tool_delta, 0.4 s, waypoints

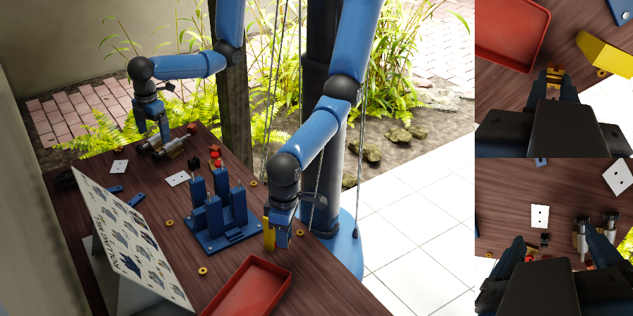R -317 796 1223, 0 100 0, -79 0 61, 94. L 58 873 824, 0 100 0, 35 0 94, 24. Base. Camera 1778, -4 60 80, 100 7 0

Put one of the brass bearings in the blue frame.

R500500500 L579486440500500461476 B500500500
